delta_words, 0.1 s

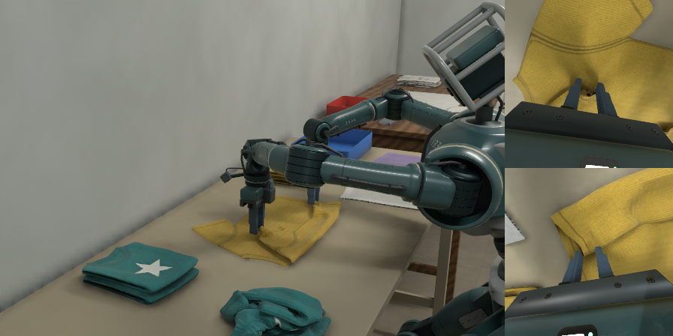R 183 647 1747, -1 100 1, -43 0 -91, 25. L 14 649 1538, -1 100 1, 43 0 90, 28. Base. Camera 676, 0 30 95, 100 0 0

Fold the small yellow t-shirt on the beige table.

R left 10 up 10 away 5 tipaway 1 tipleft 3 L left 10 up 10 away 5 tipaway 1 tipleft 3 B500500500
